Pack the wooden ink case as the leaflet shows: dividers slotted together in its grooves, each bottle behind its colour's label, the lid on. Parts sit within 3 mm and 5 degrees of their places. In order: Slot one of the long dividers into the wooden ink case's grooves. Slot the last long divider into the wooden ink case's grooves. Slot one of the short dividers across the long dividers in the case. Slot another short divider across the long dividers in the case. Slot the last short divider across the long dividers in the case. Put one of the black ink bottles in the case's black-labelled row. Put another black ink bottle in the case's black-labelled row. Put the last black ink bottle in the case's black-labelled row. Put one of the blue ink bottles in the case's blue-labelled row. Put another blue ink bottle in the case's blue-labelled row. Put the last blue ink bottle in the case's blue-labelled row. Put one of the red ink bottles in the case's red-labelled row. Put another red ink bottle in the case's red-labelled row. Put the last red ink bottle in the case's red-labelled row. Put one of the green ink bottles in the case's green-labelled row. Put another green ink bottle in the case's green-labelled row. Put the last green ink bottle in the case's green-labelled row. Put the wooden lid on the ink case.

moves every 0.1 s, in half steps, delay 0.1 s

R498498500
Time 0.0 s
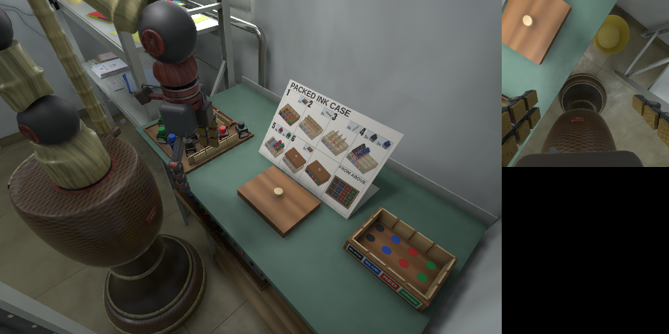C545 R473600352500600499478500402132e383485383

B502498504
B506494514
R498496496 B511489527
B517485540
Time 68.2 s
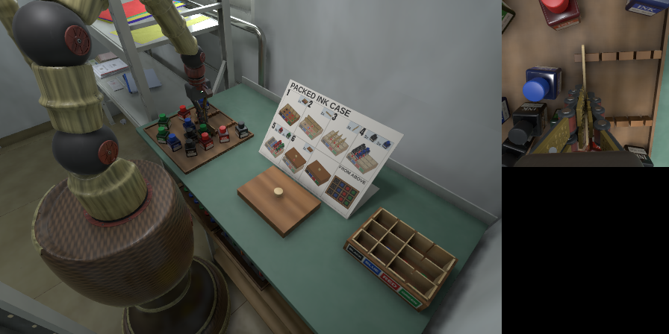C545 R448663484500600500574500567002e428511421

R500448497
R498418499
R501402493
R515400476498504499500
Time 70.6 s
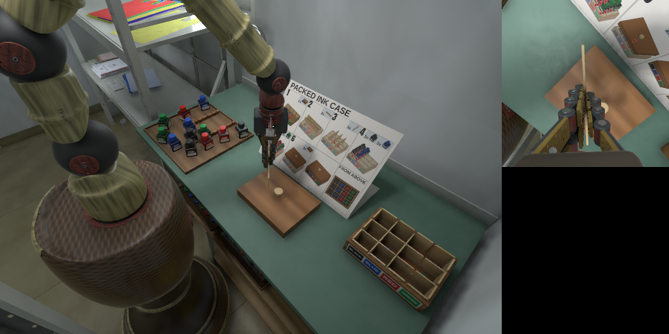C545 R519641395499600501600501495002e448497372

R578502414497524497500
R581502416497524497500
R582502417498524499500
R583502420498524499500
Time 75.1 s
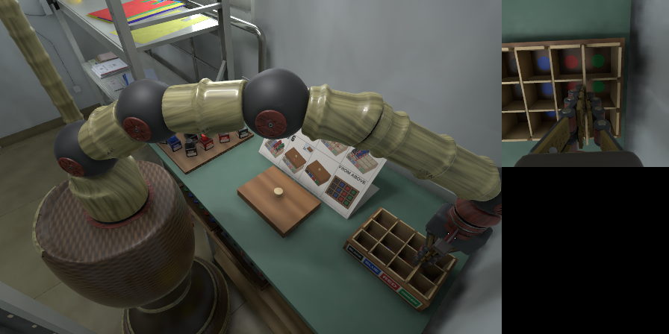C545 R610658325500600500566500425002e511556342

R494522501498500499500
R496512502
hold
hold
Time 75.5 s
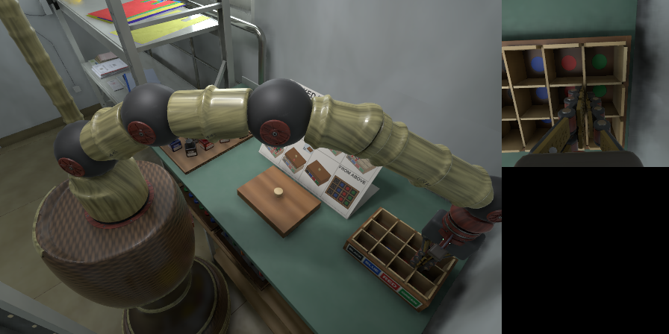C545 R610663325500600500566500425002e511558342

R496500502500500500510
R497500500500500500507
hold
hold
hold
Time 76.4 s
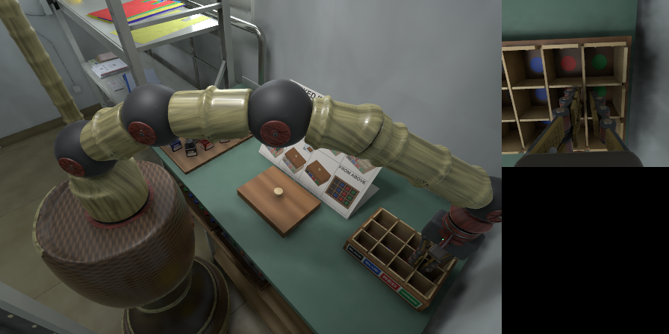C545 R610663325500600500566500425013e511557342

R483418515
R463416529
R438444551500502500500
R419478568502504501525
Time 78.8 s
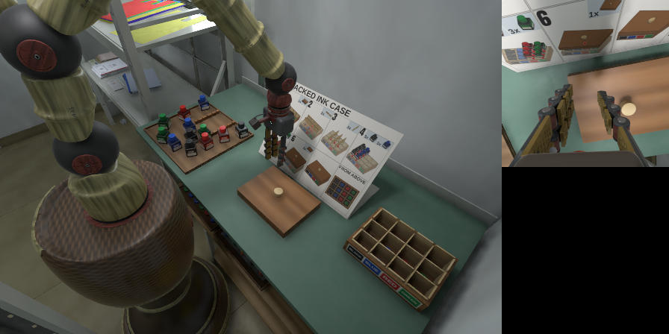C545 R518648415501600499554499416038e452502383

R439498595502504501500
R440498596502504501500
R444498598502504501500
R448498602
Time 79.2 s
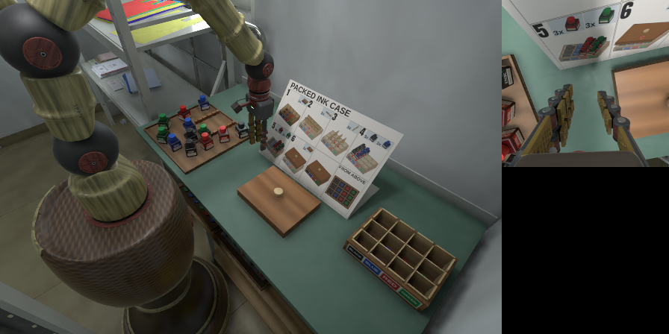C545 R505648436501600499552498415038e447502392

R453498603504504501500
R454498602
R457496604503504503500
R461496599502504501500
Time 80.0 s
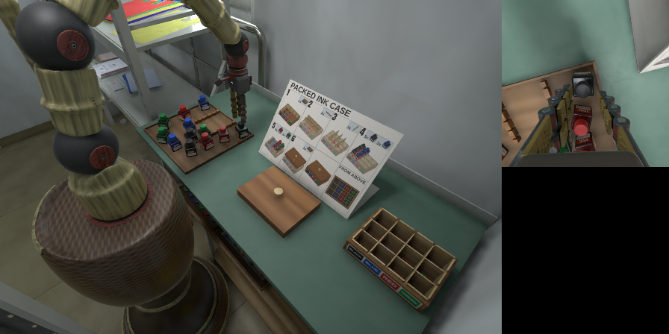C545 R488649473501600499548499412038e443507409

hold
hold
R500498500
hold
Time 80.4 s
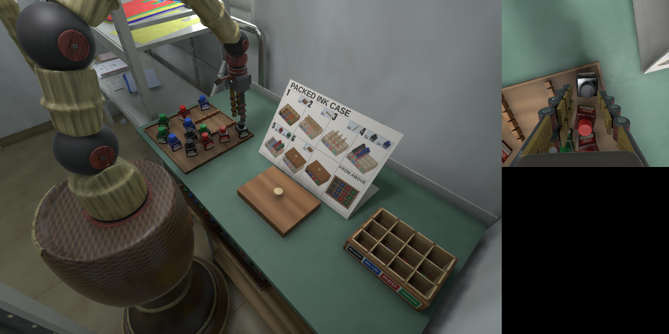C545 R488648473501600500548500412038e443507409

R501506496
R502520491
R502530491503498500500
R501528496
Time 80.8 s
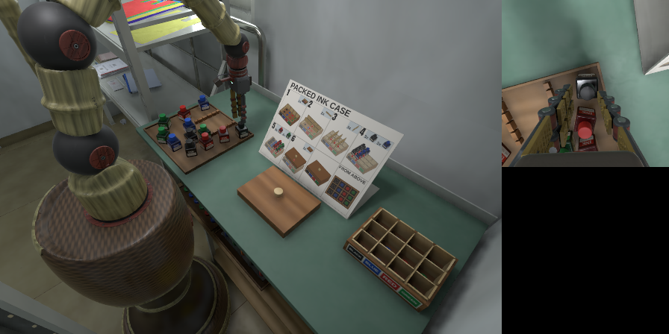C545 R489652473500600500548500413038e445509410

R498518496501500498477
R498506499
R498498499500500500500
R500496497
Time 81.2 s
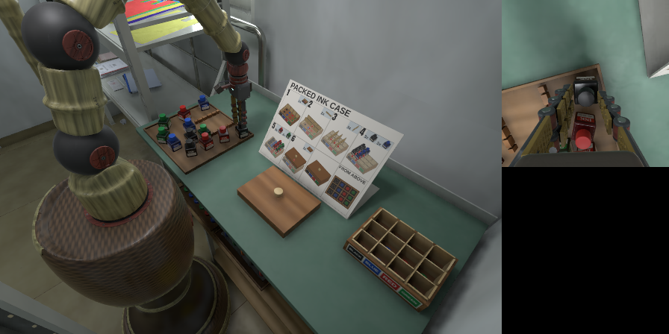C545 R489656473501600501549500413038e445511412

hold
hold
hold
hold
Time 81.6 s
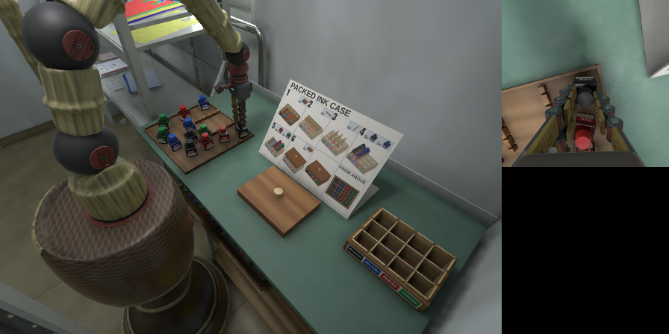C545 R489656473501600501549500413025e446511412

hold
hold
hold
R499498494
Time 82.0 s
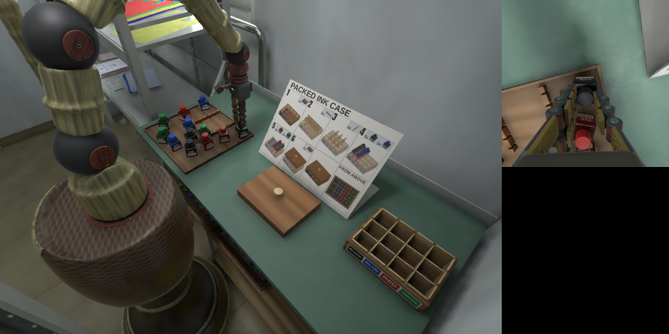C545 R489656473501600501549500413025e446511412

R501498493
hold
hold
hold
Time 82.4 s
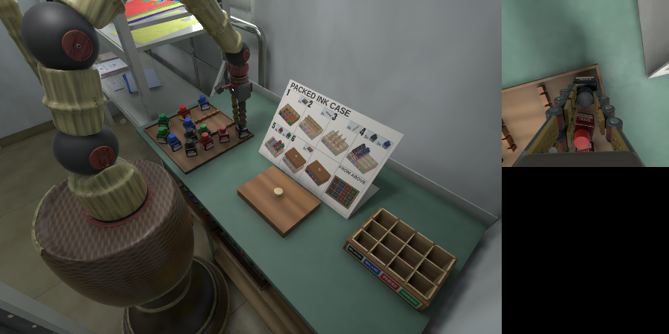C545 R489656472501600501549500413025e446511411

R500476497
R500450497
R500418497
R499400492
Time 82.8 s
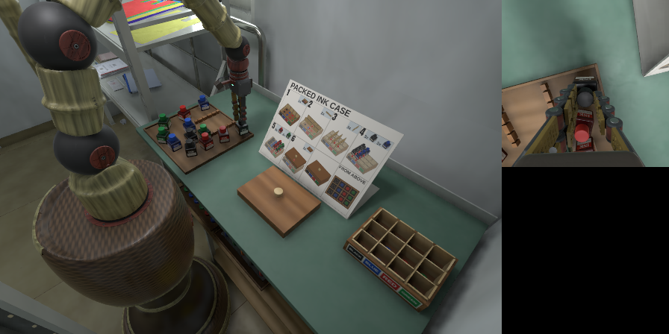C545 R490647472501600501549500413025e443506407

R508402471500498500500
R521418445
R534452420499498502500
R544482402499496502500
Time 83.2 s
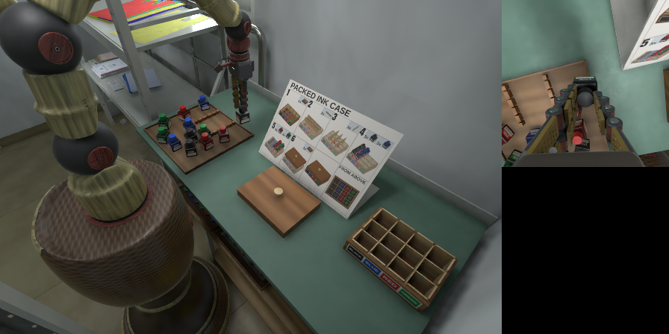C545 R494630462501600502550501413025e438498395

R546500393497496500500
R544502394498496499500
R543502396498496499500
R543502393498496499500
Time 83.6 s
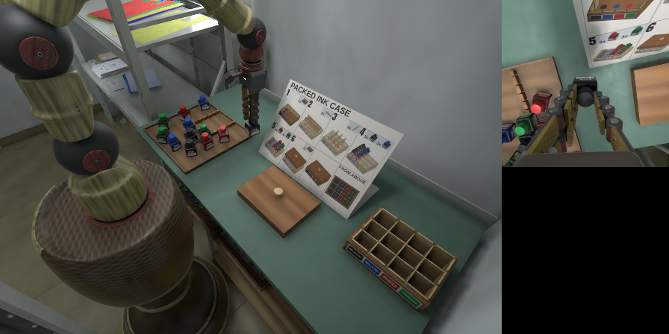C545 R504631440500600502553501415025e440496386

R544502392497496497500
R544502394497496497500
R544502394498496499500
R549500395498496499500
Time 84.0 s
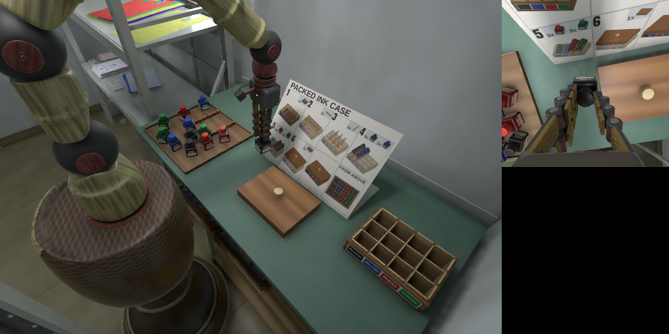C545 R513632418500600502555501417025e442495378

R553500396498496499500
R558502400496494499500
R564502405
R569502409498496499500
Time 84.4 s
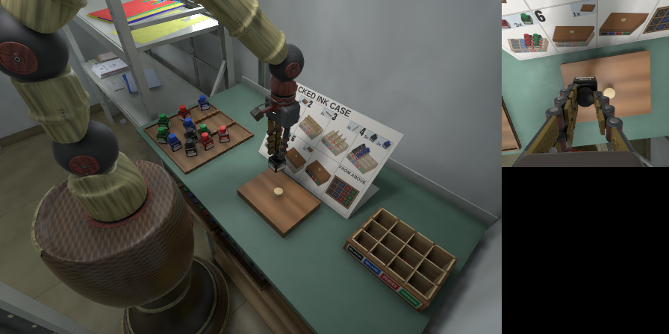C545 R526633397500600501558501418025e448497372

R575502411498496499500
R578502414498494499500
R584502421
R589502428497496497500
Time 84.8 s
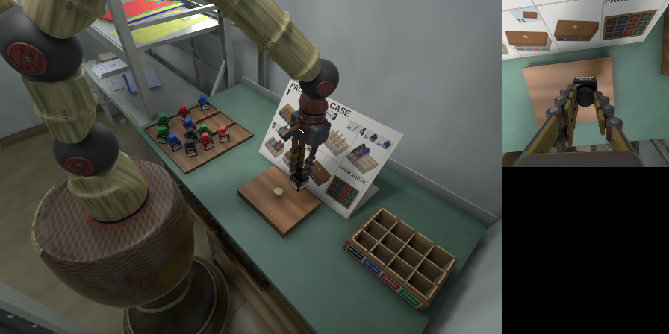C545 R542634379499600501560501420025e459501367

R596502436497496497500
R598502443500496497500
R600502450500496497500
R602502454498496496500
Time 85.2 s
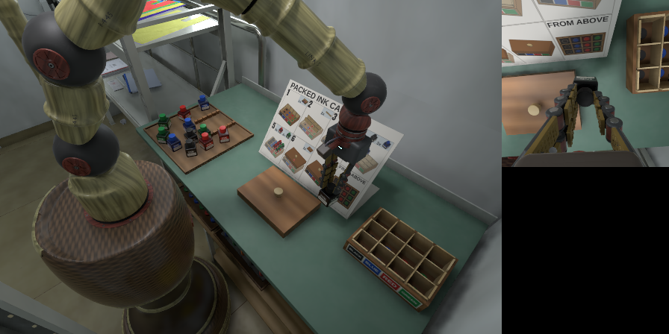C545 R563635367499600501563501422025e474509362

R607502460497496497500
R609500467498496499500
R608500474500496497500
R600502481
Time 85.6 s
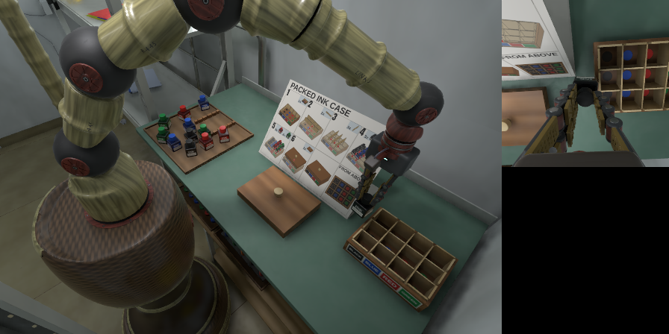C545 R586636359499600500565501424025e490522359

R577500488498498496500
R551498495
R523494500500498497500
R504494501
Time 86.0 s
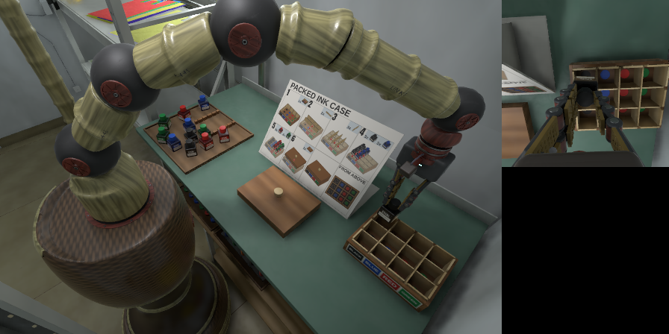C545 R599637357500600499566500425025e498531358

hold
hold
hold
hold
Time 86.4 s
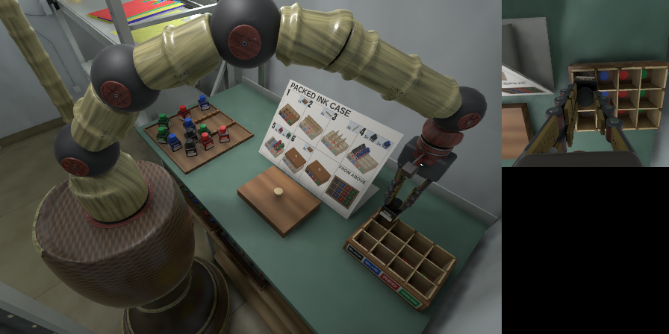C545 R599637357500600500566499425025e499531358

R496496505
R495496506
R496496505
hold
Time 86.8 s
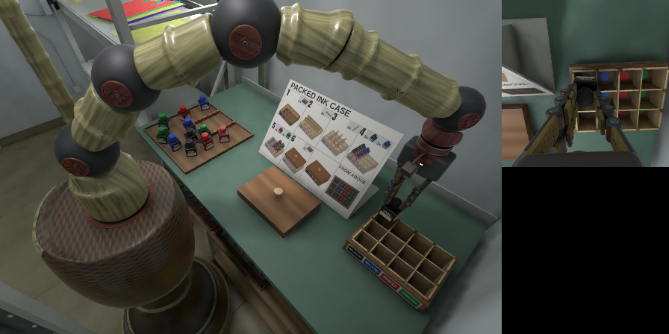C545 R599637358500600500566499425025e499531358

hold
hold
R497498500500496500500
R499498502500492497500
R499500502500490497500
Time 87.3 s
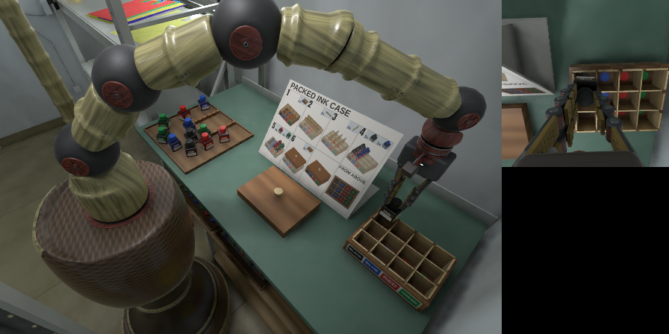C545 R599637358501600500568499427025e499531358

R496500502498490499500
R497504500500494500500
R499510502
R499516502
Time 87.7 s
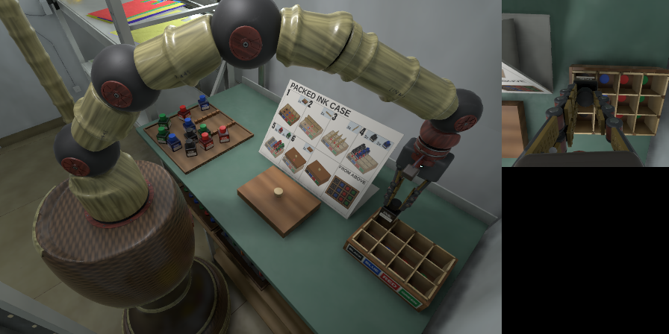C545 R599639358501600500571499430025e499532358

R496518502
R496518502
R496520502
R497528500
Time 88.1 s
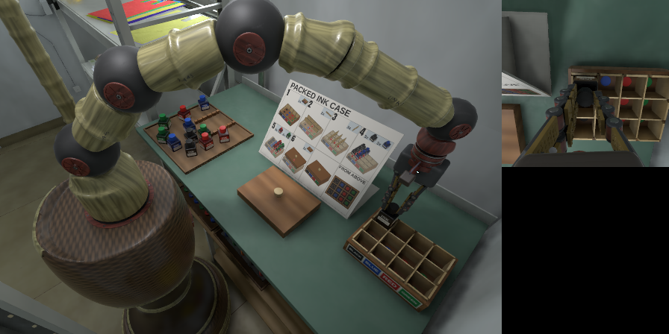C545 R599644358501600500571499430025e500534359

R497538500
R497540500
R497536500
R497524500
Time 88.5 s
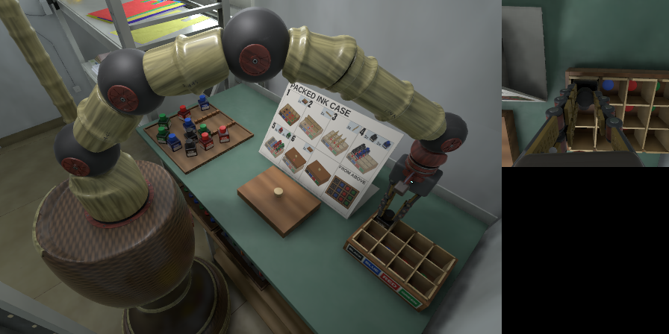C545 R599653358501600500571499430025e502538358

R496512502498500499513
hold
hold
R497498500
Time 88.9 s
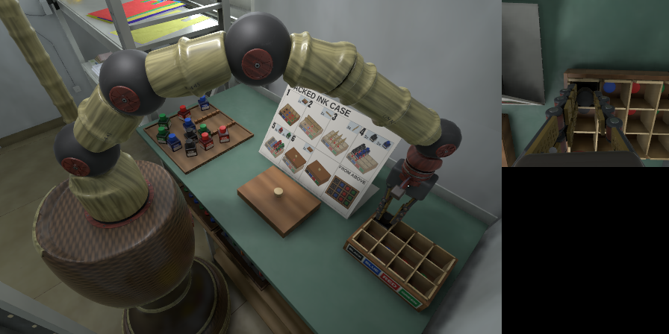C545 R599655358501600499571498430029e503539359

hold
hold
hold
hold
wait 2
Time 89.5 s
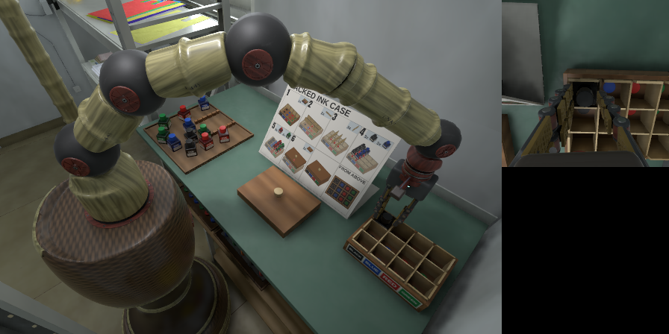C545 R599655358501600499571498430038e503539359

R496494502
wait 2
R497496500
hold
R497492500
R494468501
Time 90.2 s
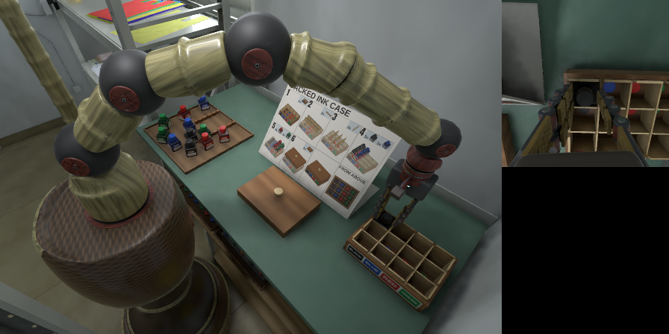C545 R599655358501600499571498430038e503539359

R486444501
R448448501501504498500
R405472500502508501500
R383490498502508501500
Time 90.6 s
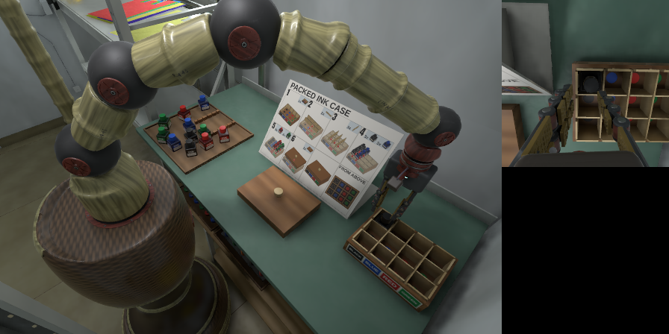C545 R589647358502600500569499428038e494527358

R382494500500508500500
R382500502499508502500
R383500508500508503500
R385500518500508503500
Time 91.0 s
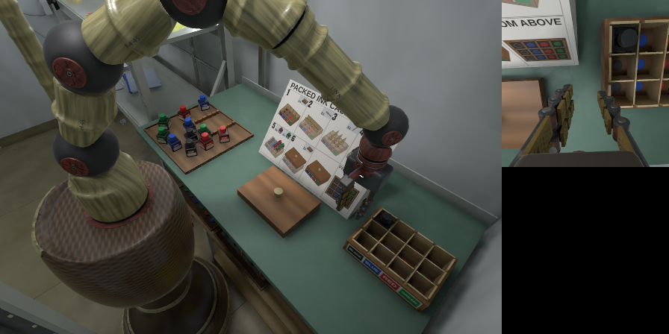C545 R565647358502600500565498424038e478514359

R386498529500508503500
R388498540500506503500
R391500548500506503500
R396500552
